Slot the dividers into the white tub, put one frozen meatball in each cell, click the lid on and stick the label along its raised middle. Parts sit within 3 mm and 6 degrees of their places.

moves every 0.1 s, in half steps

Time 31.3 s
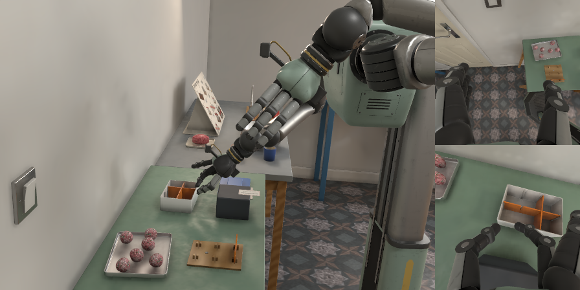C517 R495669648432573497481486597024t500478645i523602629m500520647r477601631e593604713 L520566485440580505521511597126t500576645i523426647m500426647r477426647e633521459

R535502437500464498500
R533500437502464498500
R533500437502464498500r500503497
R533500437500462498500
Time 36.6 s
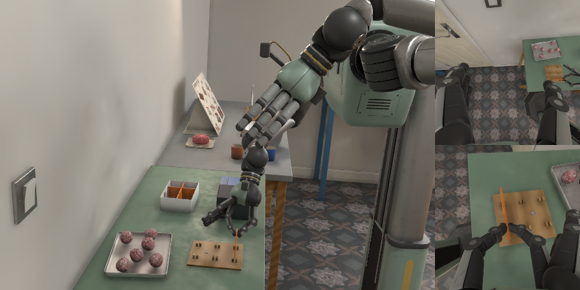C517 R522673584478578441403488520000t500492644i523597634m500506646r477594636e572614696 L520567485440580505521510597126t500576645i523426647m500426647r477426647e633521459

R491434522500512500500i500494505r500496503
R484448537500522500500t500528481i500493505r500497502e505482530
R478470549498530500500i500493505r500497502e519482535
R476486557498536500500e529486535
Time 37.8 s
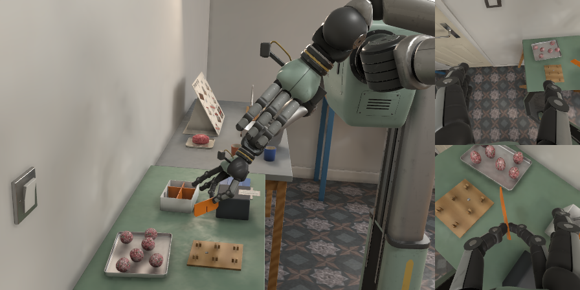C517 R505663619444578471442488581000t500493643i523581644m500506646r477587641e586606710 L520566485440580505521511597126t500576645i523426647m500426647r477426647e633521459

R469500559500538502500t500528482i500498501e508498502
R471500559502538502500i500498501
R471498559502536500500
R472498557500536500500
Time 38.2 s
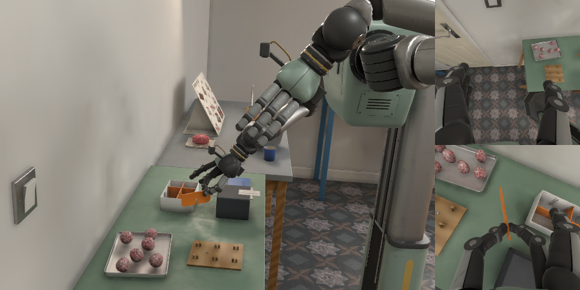C517 R499664630438578487464487592000t500493643i523579645m500506646r477587641e587606710 L520566485440580505521511597126t500576645i523426647m500426647r477426647e633521459

R472498557500538502500
R472500557500538502500e486502495
R472500557500536500500e482500495
R469498559500536500500
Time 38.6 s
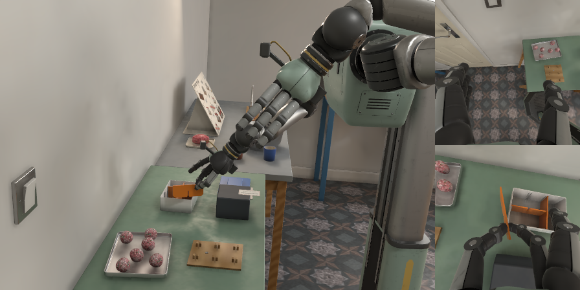C517 R492664644437577506494487599000t500493643i523578645m500506646r477587641e586607709 L520566485440580505521510597126t500576645i523426647m500426647r477426647e633521459

R469498559500536500500
R474498551500534500500
R478498545502530502500
R483498533502520502500
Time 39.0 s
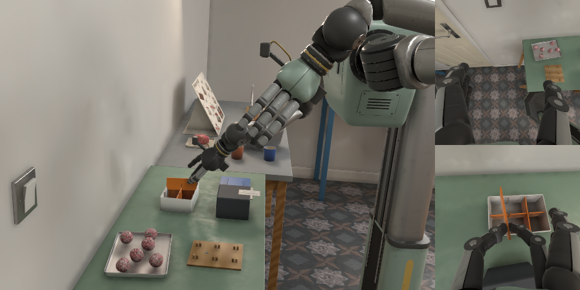C517 R486664655440577521518487598000t500493643i523578645m500506646r477587641e581608708 L520566485440580505521511597126t500576645i523426647m500426647r477426647e633521459

R489498524500512500500
R495500512500508500500
R500500506
R500498504
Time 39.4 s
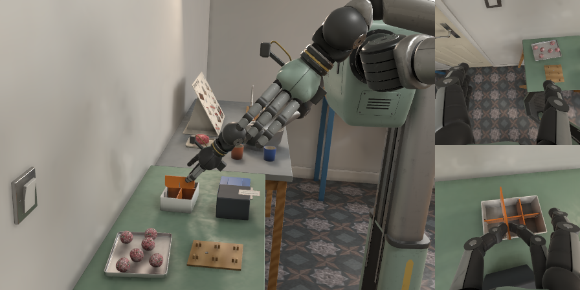C517 R485664658441577524522487597000t500493643i523578645m500506646r477587641e579608707 L520566485440580505521511597126t500576645i523426647m500426647r477426647e633521459

hold
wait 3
Ri500513493m500456463r500509493
Ri500519489r500511492
Ri500518488r500511491
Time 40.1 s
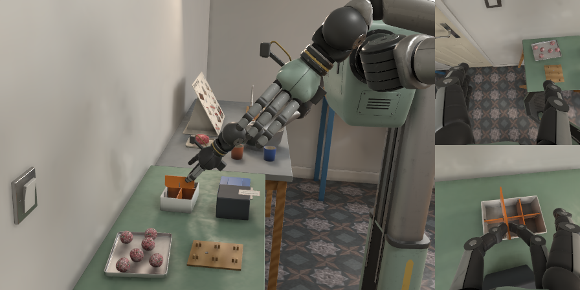C517 R485664658441577524522487597000t500493643i523584643m500506646r477591639e580608707 L520566485440580505521511597126t500576645i523426647m500426647r477426647e633521459

Ri500514489r500510491
Ri500510492
Rr500507494
hold
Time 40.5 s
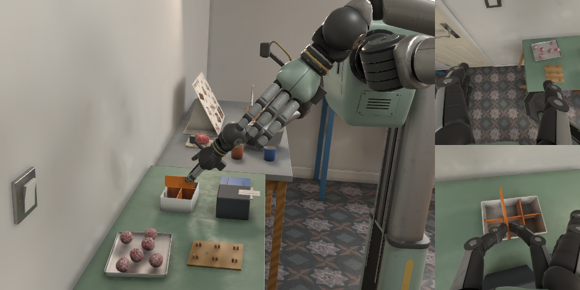C517 R485664658441577524522487597000t500493643i523603629m500506646r477599632e580608707 L520566485440580505521511597126t500576645i523426647m500426647r477426647e633521459

hold
hold
R502510498502502500500
R502520498504504502500
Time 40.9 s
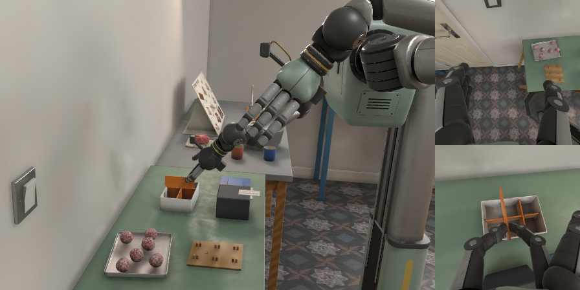C517 R485665657441577525523487596000t500493643i523604628m500506646r477604628e578607707 L520566485440580505521511597126t500576645i523426647m500426647r477426647e633521459

R502522500504504502500
R502520502
R504520500
R504522500
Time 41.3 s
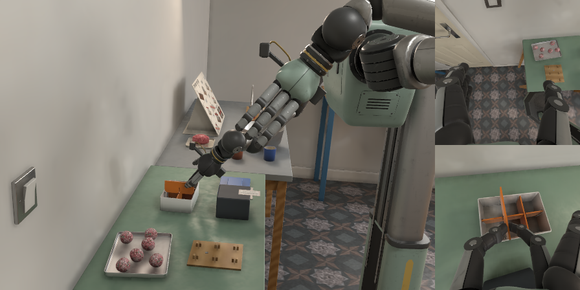C517 R485670657441576527525485596000t500493643i523604628m500506646r477604628e575607706 L519566485440580505521510597126t500576645i523426647m500426647r477426647e633521459

R502526500e498506494
R502532502
R500530502
R502526502500500500500
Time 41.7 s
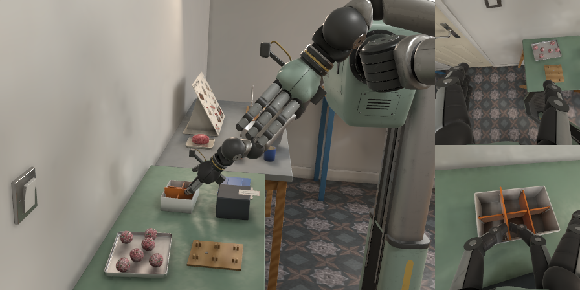C517 R484676657441576527525485596000t500493643i523604628m500506646r477604628e575609705 L520566485440580504521511597126t500576645i523426647m500426647r477426647e633521459

R502516500
R502508500
R502504502
hold
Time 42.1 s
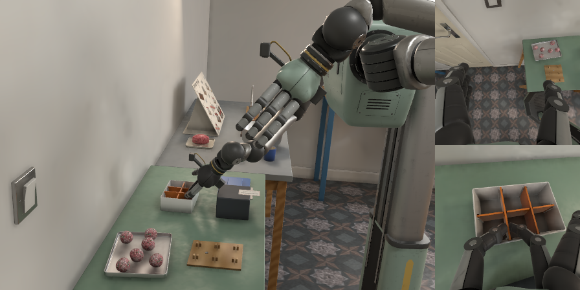C517 R484679657441576527525485596000t500493643i523604628m500506646r477604628e575609704 L520566485440580505521511597126t500576645i523426647m500426647r477426647e633521459

hold
hold
Rt500515492m500474485
R502496502t500501500m500499500
Rt500499500m500501500
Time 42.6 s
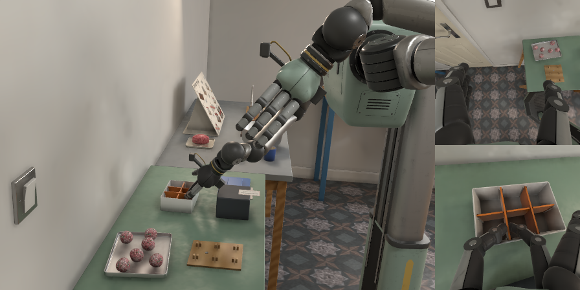C517 R484679657441576527525485596000t500492644i523604628m500507647r477604628e575609704 L520566485440580505521511597126t500576645i523426647m500426647r477426647e633521459

Rt500499500m500501500
hold
Rt500499499m500500499
Rt500496499m500504499
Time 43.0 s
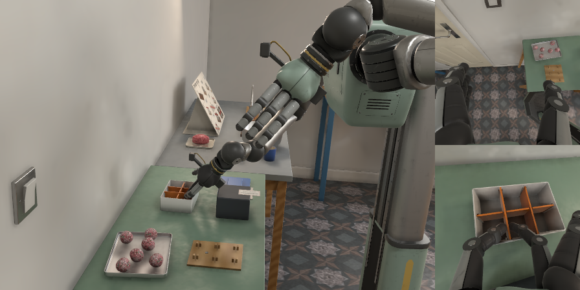C517 R484678657441576527525485596001t500490644i523604628m500509647r477604628e575609704 L520566485440580505521511597126t500576645i523426647m500426647r477426647e633521459

R502496500t500490500m500510499r500499501
R502478500t500486501i500499501m500513500
R500458496500498500500t500485501m500513500
R493452480498488502500t500486501m500512501
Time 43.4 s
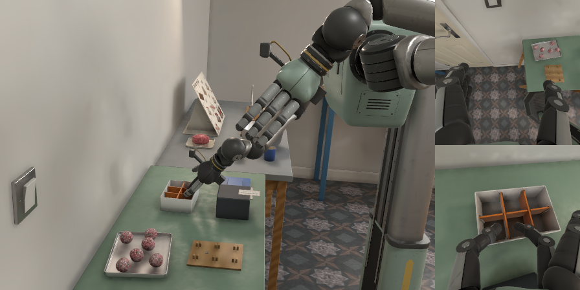C517 R484674657441576527524485596024t500478644i523603629m500520646r477603628e575608705 L520566485440580505521510597126t500576645i523426647m500426647r477426647e633521459

R488456461496476504500t500487500m500511500e512498507
R482474447494468506500t500487500m500511500e518506499
R479490439492466508500t500491500m500509500e518512491
R479500435492464508500t500495500e513514487
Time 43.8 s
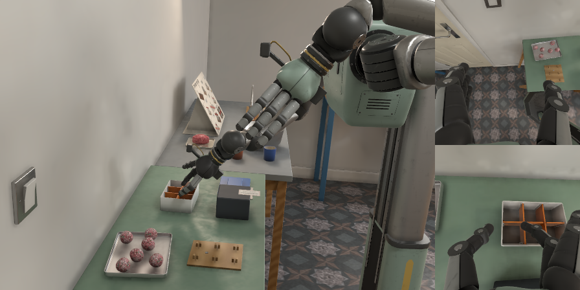C517 R480668645434574510503489599050t500465645i523603629m500533646r477603629e578609705 L520566485440580505521511597126t500576645i523426647m500426647r477426647e633521459

R479504437492462506500e503510488
R477506437492462506500e494506490
R477506437492462506500e487504487
R477506437492462506500e479502487
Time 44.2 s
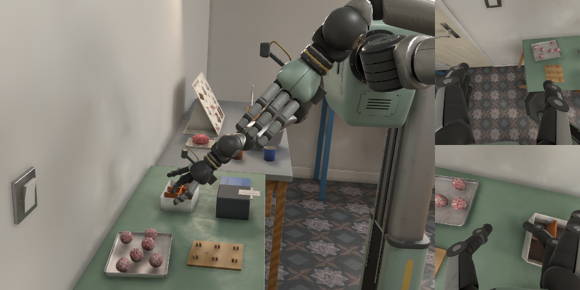C517 R474670631431571487476494597055t500463645i523603629m500535647r477603629e576611702 L520566485440580505521510597126t500576645i523426647m500426647r477426647e633521459

R477506435492462508500e473502487
R477506435492462508500e469500485
R477504437492462506500
R477504437492462506500
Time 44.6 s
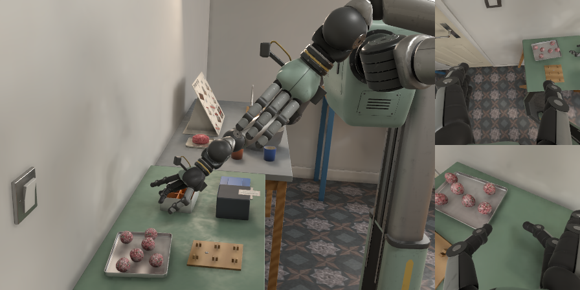C517 R469671616435566464450498586055t500463645i523603629m500535647r477603629e569611698 L520566485440580505521511597126t500576645i523426647m500426647r477426647e633521459

R477506437492464506500
R476504443492466506500
R480502449494468506500
R488502463496476504500
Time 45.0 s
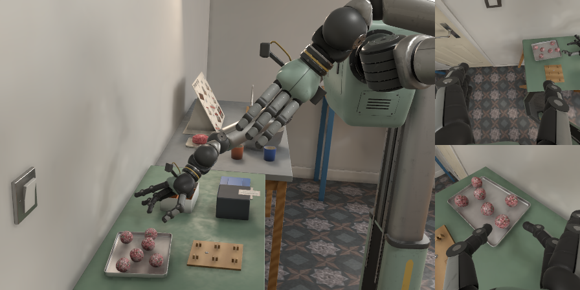C517 R463672602444561444429499571055t500463645i523603629m500535647r477603629e560611692 L519566485440580504521511597126t500576645i523426647m500426647r477426647e633521459

R493502478496486502500
R497500488498492500500
R498498496
hold
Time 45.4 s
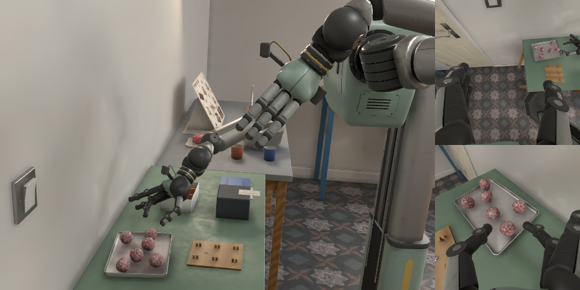C517 R462673598448560439424500565055t500463645i523603629m500535647r477603629e557611689 L520566485440580505521511597126t500576645i523426647m500426647r477426647e633521459

hold
R498512496
R496524492
R496530492e489504482
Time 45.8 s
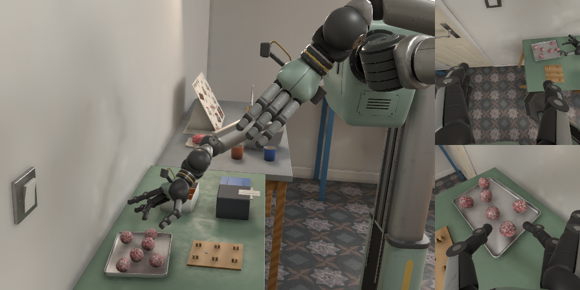C517 R461675597448560439424500565055t500463645i523603629m500535647r477603629e556612687 L520566485440580504521511597126t500576645i523426647m500426647r477426647e633521459

R496532494
R496524494
R498516498
R500510500500500502500
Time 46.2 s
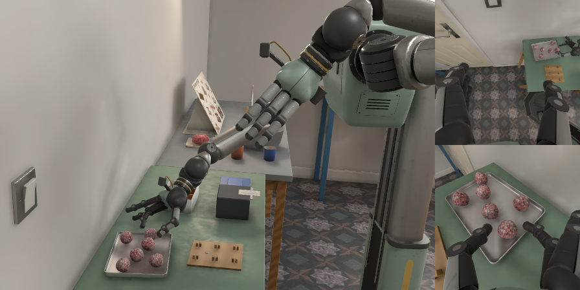C517 R460681596448560439424500565055t500463645i523603629m500535647r477603629e555612683 L519566484440580505521510597126t500576645i523426647m500426647r477426647e633521459

R500506500
hold
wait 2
Rt500503500m500497500
Rt500507500m500493500
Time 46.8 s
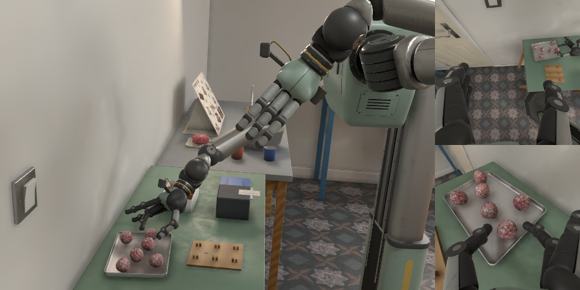C517 R460682595448560439424499565054t500463645i523603629m500535647r477603629e555613683 L520566484440580505521510597126t500576645i523426647m500426647r477426647e633521459

Rt500510500m500490500
Rt500512500m500488500
Rt500502499m500496499r500499501
Rt500507499i500498502m500491498r500497502
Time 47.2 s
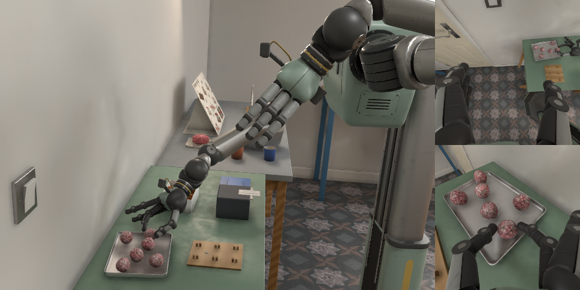C517 R460682595448560439424499565034t500473645i523603629m500525647r477603629e555613683 L520566485440580505521510597126t500576645i523426647m500426647r477426647e633521459

Rt500501500i500499500m500498500r500499500
Rt500506499i500499501m500492498r500499501
Rt500508498i500495504m500488497r500494504
Rt500509498i500494505r500494505
